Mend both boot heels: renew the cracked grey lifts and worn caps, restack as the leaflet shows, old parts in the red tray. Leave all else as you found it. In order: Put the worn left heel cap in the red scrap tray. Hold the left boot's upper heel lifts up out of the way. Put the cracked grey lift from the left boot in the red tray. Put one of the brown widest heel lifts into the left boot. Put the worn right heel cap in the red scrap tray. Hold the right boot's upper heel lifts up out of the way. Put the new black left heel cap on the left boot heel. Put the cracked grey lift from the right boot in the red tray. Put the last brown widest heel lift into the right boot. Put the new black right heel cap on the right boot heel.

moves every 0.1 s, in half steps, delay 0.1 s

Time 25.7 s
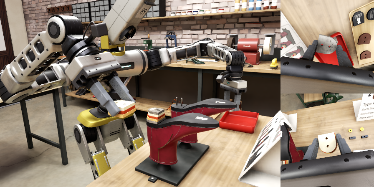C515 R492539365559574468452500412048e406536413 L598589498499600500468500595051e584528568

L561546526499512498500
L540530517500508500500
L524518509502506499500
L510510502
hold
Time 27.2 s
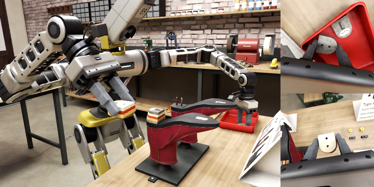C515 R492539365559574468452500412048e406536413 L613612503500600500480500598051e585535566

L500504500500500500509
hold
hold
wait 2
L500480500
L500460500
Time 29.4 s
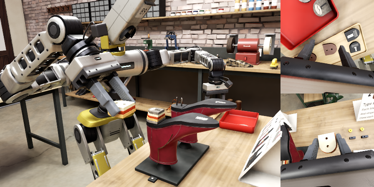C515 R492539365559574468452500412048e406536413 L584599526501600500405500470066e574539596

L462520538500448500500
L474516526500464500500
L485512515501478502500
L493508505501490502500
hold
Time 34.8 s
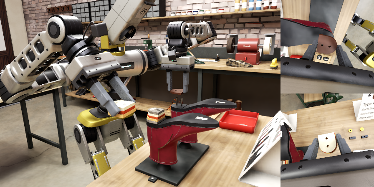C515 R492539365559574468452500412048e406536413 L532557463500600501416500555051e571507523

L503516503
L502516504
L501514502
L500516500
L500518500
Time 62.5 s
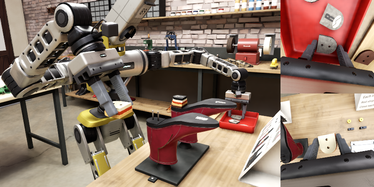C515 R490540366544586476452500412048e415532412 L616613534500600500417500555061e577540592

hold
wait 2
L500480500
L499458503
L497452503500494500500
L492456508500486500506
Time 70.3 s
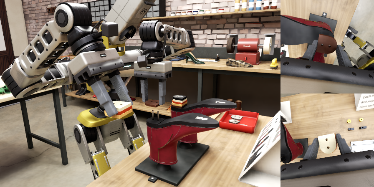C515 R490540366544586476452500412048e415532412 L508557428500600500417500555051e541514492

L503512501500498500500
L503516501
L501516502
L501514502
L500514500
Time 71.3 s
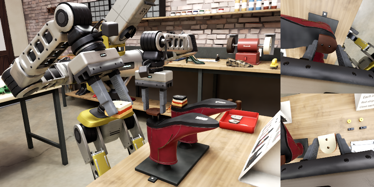C515 R490540366544586476452500412048e415532412 L509565429500600500416500555051e544518491

L498522501
L500514500
hold
L500502500
hold
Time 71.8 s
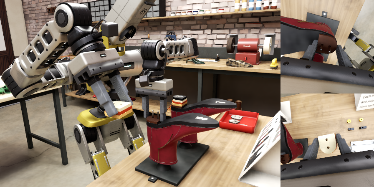C515 R490540366544586476452500412048e415532412 L509570429500600500416500555051e545521491

hold
L500500500500500500510
L500500500500500500509
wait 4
R507504516 L498478501
R518510536 L500458500e490474502
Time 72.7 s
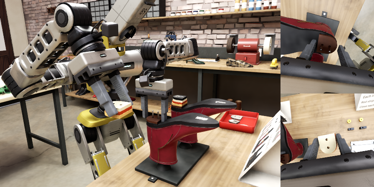C515 R490540366544586476452500412048e415532412 L509571429500600500416500555060e545521491

R529516561500502500500 L501448502
R539524583502504499500 L506452508
R541530600502506499500 L522462530
R541534609501506502500 L542472556500500500493
R538532612501504502500 L559474581e580480563
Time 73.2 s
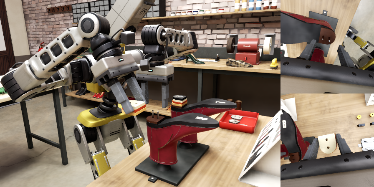C515 R499546384544586474450500414048e414535412 L511559432500600500416500555060e546515494

R535532614502504499500 L569474598e589482583
R534530612502504499500 L573480608e589492594
R534530607500504500500 L577486610e581500600
R529526592 L577500610503502501500e574514605
R523522573503502501500 L574516609e565524609
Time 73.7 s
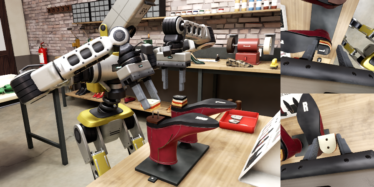C515 R509554414543586472446500416048e422536411 L530553458500600499416501555053e569512517

R515516548 L570540605e555534611
R508512527 L567560597e546544611
R503506512 L561576589e536554607
R502502504500500500500 L557588584e524558605
L553596582502502499500e512558602
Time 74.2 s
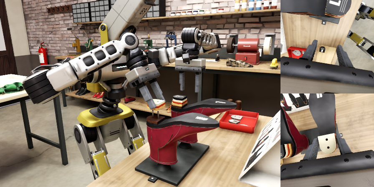C515 R512558426542587473445500416048e429537411 L548565485500600499417500555053e584522547

L551596576e501550602
L549598572
L548596569
L542584560
L535570550
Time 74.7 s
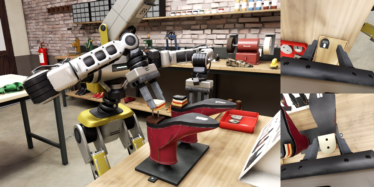C515 R512558426542587473445500416048e429537411 L562592506500600500417500556053e583536575

R500500500 L523548533
L513530520
L506514508
hold
hold
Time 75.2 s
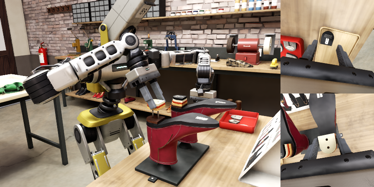C515 R512558426542587473445500416048e429537411 L568604514500600500417500556053e580540585

hold
hold
R500504500 L513502490492500486500
R500510500 L528504479482500475500
R500518500 L539508470478500470500
R500522500 L546512465478500470500
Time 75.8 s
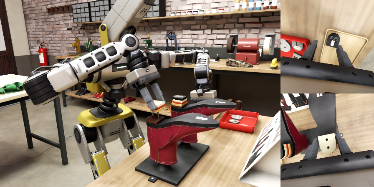C515 R512560426542587473445500416048e429537411 L572604511512599492418515556053e580540585

R500522500 L544512466480500469500
R500524500 L536510473481500471500
R500532500 L513514490488502481500
R502524499 L493516503
R501514502499500498500 L488510507
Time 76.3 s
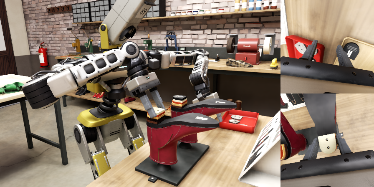C515 R512566426542587473445500416048e428540411 L580608505534591477425541552053e580542586

R500510500 L492504506
L492500508
L489500509
L487500510
L486500508
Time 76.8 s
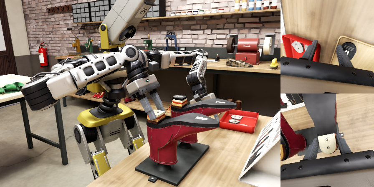C515 R512568426542586472445500417048e427542411 L577609507534591477425541552053e579542587

L493492503
L498484501502500504500
L490484511508500514500
L474490525517500523500
L463496529519500529500
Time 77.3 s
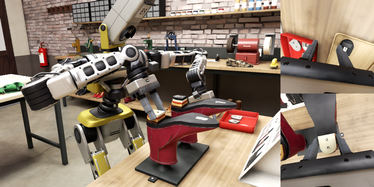C515 R512568426542586472445500417048e427542411 L574606509527594481422533554053e578542588

L460502533522500530500
L466506528522500530500
L476506519519500529500
L487504510512500519500
hold
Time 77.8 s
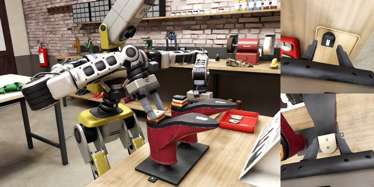C515 R512568426542586472445500417048e427542411 L565606516501600499418501557053e579541587

hold
hold
L500506500500500500496e502494499
L498512501
L501516502
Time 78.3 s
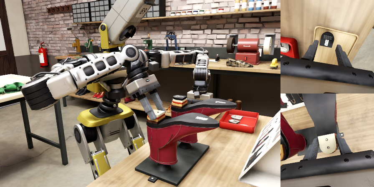C515 R512568426542586472445500417048e427541411 L565607517500600500418500557049e579541586

L501522502
L500522500
L500518500
L500512500
L500506500
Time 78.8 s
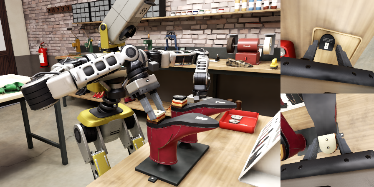C515 R512568426542586472445500417048e427541411 L565613517500600500418500557049e580542586

hold
L500502500
L500500500500500500476
L500500500
hold
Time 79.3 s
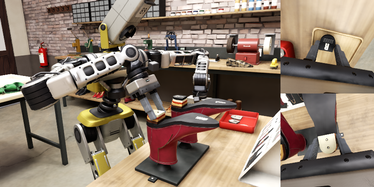C515 R512568426542586472445500417048e427541411 L565613517500600500418500557038e580542586

hold
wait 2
R500502500500500500513 L498480501
L497454497500504500500
L486426484500514500500
L475406472500524500500
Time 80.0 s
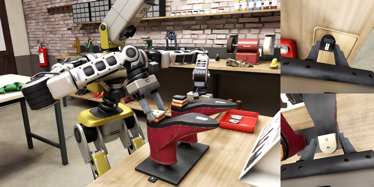C515 R512568426542586472445500416061e427542411 L564606516500600500419500559037e579541586

Re502500499 L465396461500532500500e519468448
R500496500 L460392454500536500500
R500478500 L457394447502538499500
R500458500 L455398441503540501500
R499452494 L454404435501544502500
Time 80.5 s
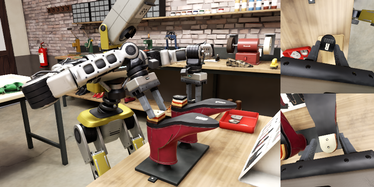C515 R512564426542586472445500416061e428541411 L554578504501600500442500581037e584532572

R495452485500500500540 L453410429500546500500
R489448459500498500540 L452420421500546500500e488448394
R480446430500498500540 L449430413500546500500e477448392
R471454404500496500514 L446444406498548501500e467458390
R465466386500494500500 L445458400498548501500e458468390
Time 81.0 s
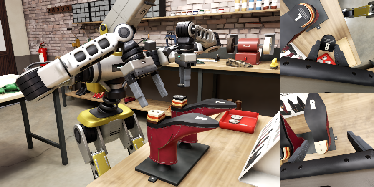C515 R509550415543586473446500416110e425535411 L541555483500600500482500598037e582518543

R460476380500494500500 L445472393498546501500e450480391
R458480379500494500500 L444486391498546501500e439472400
R454478380 L444500391498544501500e433478407
R454476385498496501500 L445512389497542499500e429496407
R460478399 L445524389497540499500e423512409
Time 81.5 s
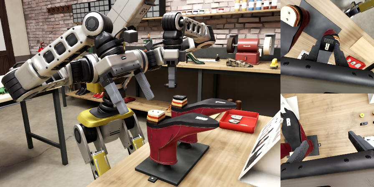C515 R497544382544587476451501413110e415534412 L525550454500600501525499597037e567511514

R467482419497498499500 L446530392498536501500e420522417
R479488446 L454532409498528501500e424522431
R488494468 L463532426497522499500e434520448
R496498486 L476526450497516499500
R498500496500500500500 L487518471498510501500
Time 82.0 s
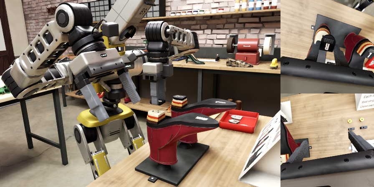C515 R491540366545586476452500412110e415532412 L512558430500600501552499585037e546515494

R500500500 L496510486498506501500
hold
hold
hold
L500504500
L500510500
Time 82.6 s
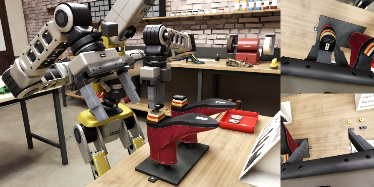C515 R490540366545586476452500412110e415532412 L511560427500600500555500583038e542517491

L501514502
L501514502
L500514500
L500514500
L498516501
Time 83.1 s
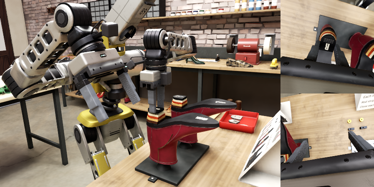C515 R491540366545586476452500412110e415532412 L511563427500600500555500584039e543519491

L498518501
L496518502502500499500
L496518502
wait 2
L496506502
L496498502
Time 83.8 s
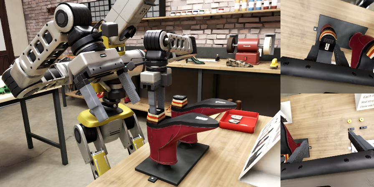C515 R490540366545586476452500412110e415532412 L511563427500600500555500584039e543519491

L496494502
hold
hold
L500500500500500500500
hold
hold
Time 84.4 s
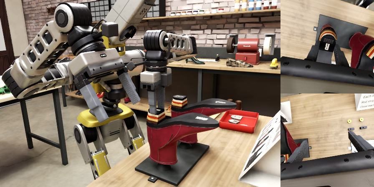C515 R491540366545586476452500412110e415532412 L511563427500600500555500584039e543519491

hold
L498500501500500500512
hold
hold
hold
